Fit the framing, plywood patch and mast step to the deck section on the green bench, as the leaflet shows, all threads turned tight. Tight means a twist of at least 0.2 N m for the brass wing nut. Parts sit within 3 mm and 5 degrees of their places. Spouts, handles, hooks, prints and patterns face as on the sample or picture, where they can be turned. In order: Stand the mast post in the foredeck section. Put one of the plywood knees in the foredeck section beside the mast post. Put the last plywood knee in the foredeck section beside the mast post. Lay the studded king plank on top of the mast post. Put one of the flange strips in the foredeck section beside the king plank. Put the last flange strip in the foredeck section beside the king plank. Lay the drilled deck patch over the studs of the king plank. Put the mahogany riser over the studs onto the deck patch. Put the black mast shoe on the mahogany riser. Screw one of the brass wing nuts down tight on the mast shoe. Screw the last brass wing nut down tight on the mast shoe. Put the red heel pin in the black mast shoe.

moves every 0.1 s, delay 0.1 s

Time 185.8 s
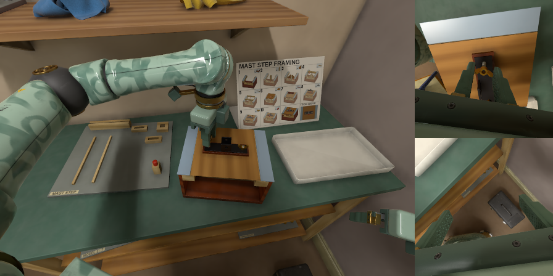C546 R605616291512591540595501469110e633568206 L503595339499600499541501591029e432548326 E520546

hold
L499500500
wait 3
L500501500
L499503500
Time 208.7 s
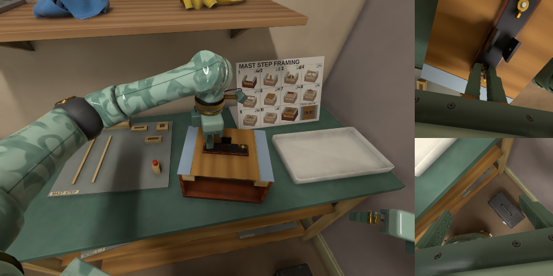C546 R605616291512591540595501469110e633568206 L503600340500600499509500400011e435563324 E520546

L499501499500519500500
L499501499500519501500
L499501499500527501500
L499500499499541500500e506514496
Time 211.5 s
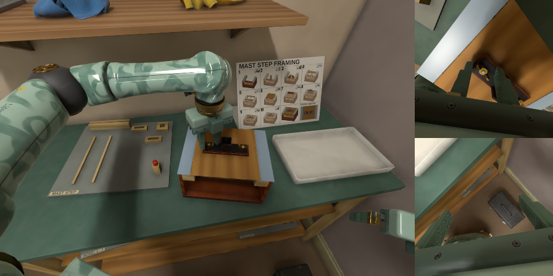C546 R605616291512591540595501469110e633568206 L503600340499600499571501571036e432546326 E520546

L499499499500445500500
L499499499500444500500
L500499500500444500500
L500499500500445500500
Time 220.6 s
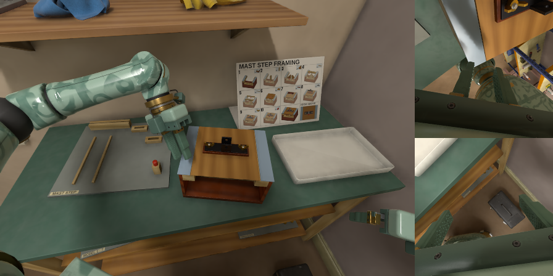C546 R605616291512591540595501469110e633568206 L484595324539579452581446476032e399557310 E520546

L480505512478459503500
L479508513478459503500
L479511513479459503500
L478514514480459503500
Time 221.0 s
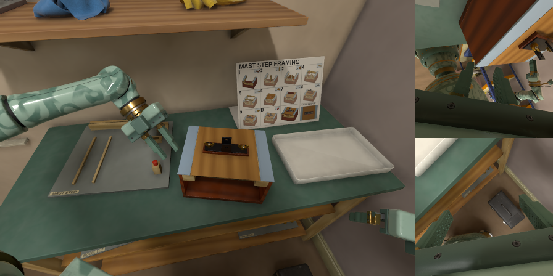C546 R605616291512591540595501469110e633568206 L474599330567565463572456553032e387555299 E520546

L478517515480458503500
L478520515480458504500
L479523514480459504500
L482523512482463503500
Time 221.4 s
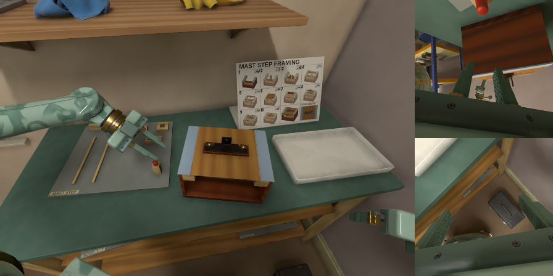C546 R605616291512591540595501469110e633568206 L466606336578561487532479592032e379551288 E520546

L486520510486469502500
L491515507490478502500
L495510504494486502500
L498504501497493501500
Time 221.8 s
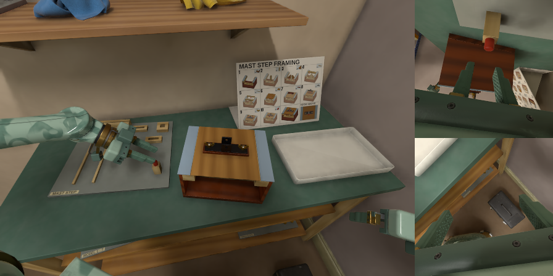C546 R605616291512591540595501469110e633568206 L461615340577563506492499600032e377549285 E520546

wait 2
L500500500
hold
L500502499
L500505499
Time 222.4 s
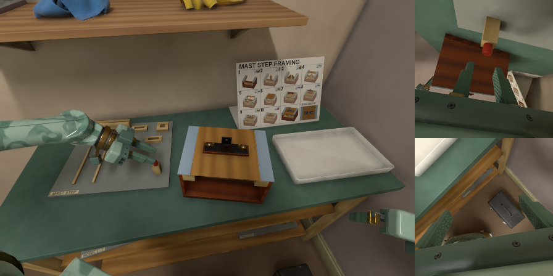C546 R605616291512591540595501469110e633568206 L460615340576564508489501599032e376549285 E520546

L499509499
L499512500
L500513500
L500512500
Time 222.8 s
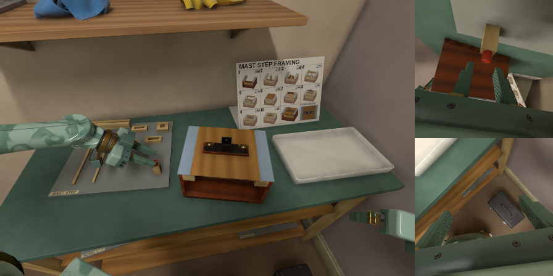C546 R605616291512591540595501469110e633568206 L460620340577564508489501599032e377551286 E520546

L500509499499500500500
L500505500
L499502500
hold
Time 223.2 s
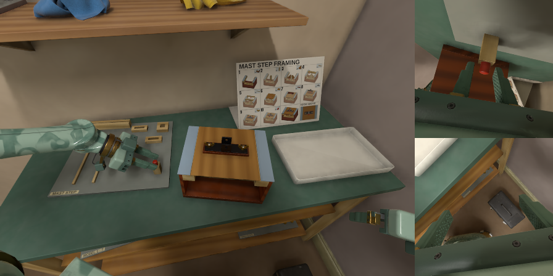C546 R605616291512591540595501469110e633568206 L460623340577564508489502599032e378552287 E520546

hold
L500500500500500500468
hold
hold
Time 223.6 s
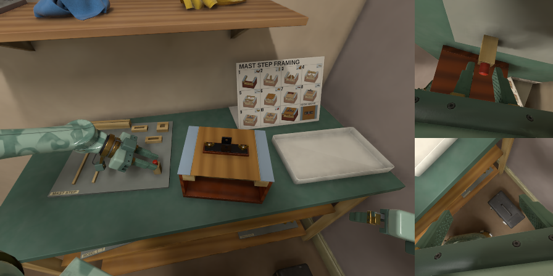C546 R605616291512591540595501469110e633568206 L460623340577564508489502599014e378553287 E520546

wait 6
L500500500
hold
hold
L500498500
L500495500
L500490500
L500486500
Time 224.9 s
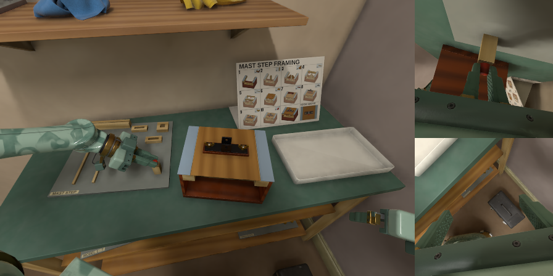C546 R605616291512591540595501469110e633568206 L460622340577564507489502599014e378552286 E520546

L500482500
L501479499501501501500
L503477498503504503500
L506476496506507505500
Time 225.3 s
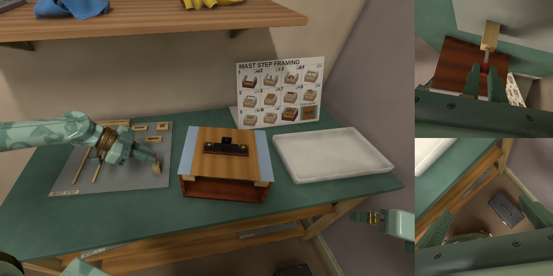C546 R605616291512591540595501469110e633568206 L460614340576565507490501599014e376548285 E520546

L510475493509510509500
L514474491512513512500
L519474489514516514500
L523476487514517516500
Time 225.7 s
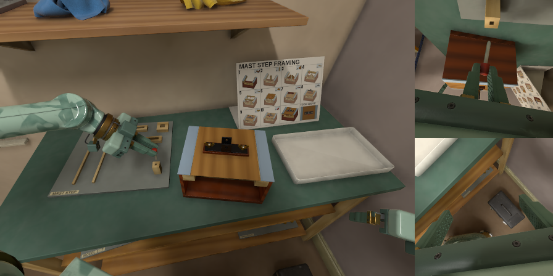C546 R605616291512591540595501469110e633568206 L466602336564576506512483598014e377546286 E520546

L526478487515517517500e515504524
L527479488515517516500
L528481487515518516500
L528485487515518516500
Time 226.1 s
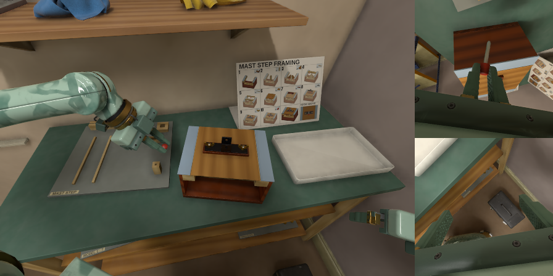C546 R605616291512591540595501469110e633568206 L476594332547588509538470587014e385549299 E520546

L530489487515518516500
L531493486514518517500
L531497486514518517500
L530501486515518516500
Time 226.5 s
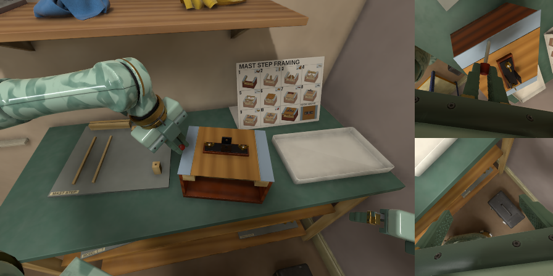C546 R605616291512591540595501469110e633568206 L489590326528594519568467565014e405549316 E520546

L529504486516518515500
L528507486516518515500
L526509486516518515500
L525510488516518515500
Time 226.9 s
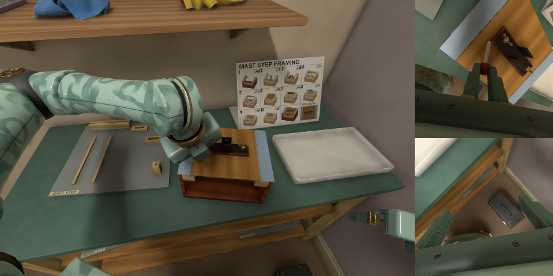C546 R605617291512591540595501469110e633568206 L503593320512592538591475532014e429546326 E520546

L522510492516518515500
L520510495516517514500
L516508499515516512500
L512506502512514510500
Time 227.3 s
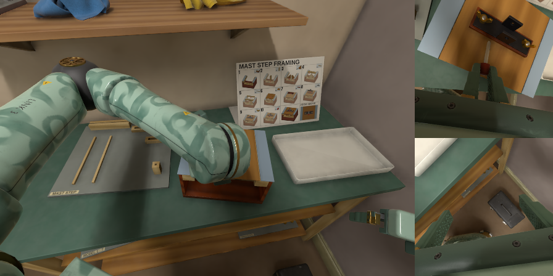C546 R605617291512591540595501469110e633568206 L511597318505584555599490506014e449544328 E520546

L507504503509510508500
L504502503506506505500
L502500502
hold
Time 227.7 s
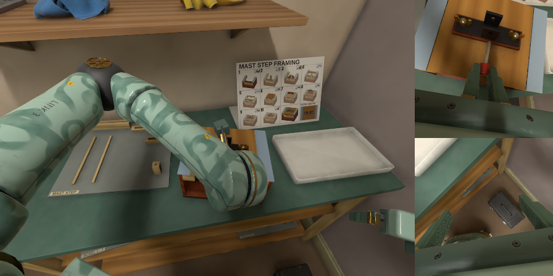C546 R605617291512591540595501469110e633568206 L514599320505577564600501492014e453545327 E520546

L499499500500500500500
hold
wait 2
L500500501
L499500503501500500500
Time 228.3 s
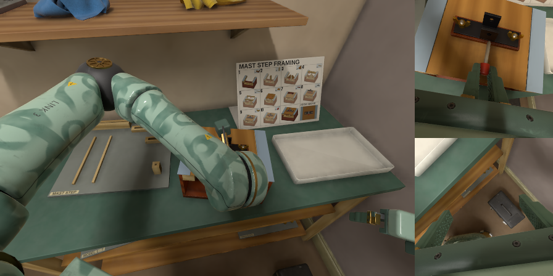C546 R605617291512591540595501469110e633568206 L514599320505577564600501492014e453545327 E520546

L498499505502500500500
L498499505
L499499505
L500499505
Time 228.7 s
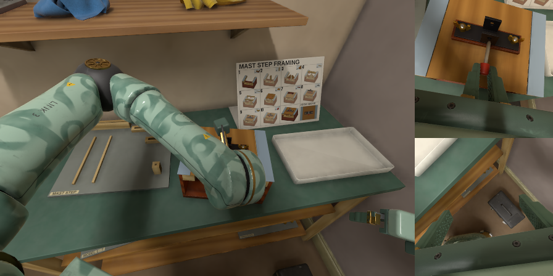C546 R605617291512591540595501469110e633568206 L513599322505576565600501492014e452545327 E520546

L501499505
L501500505
L500500504
L500500504
